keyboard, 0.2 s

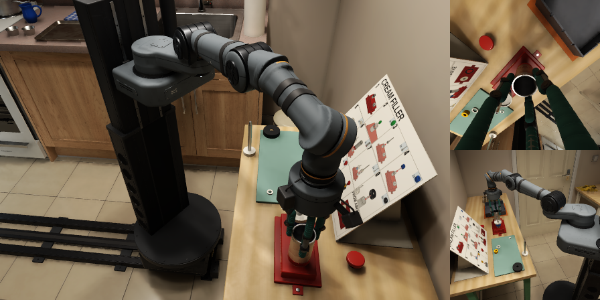R 158 634 421, 0 100 0, -18 0 -98, 50. Base. Camera 1615, -2 66 75, 100 2 0

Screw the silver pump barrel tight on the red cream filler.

> a1 e23 x6
